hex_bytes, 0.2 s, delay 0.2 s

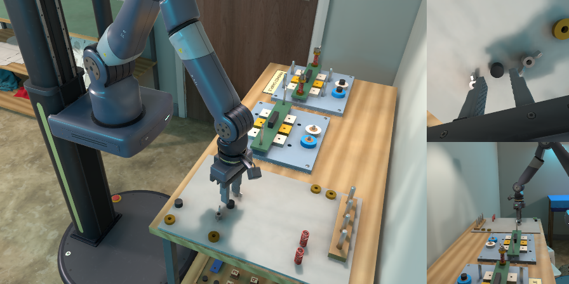R 48 696 670, 0 100 0, -64 0 -77, 34. Base. Camera 1531, 0 62 79, 100 -1 0

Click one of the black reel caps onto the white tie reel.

7FE8058AE800800800B00800800800
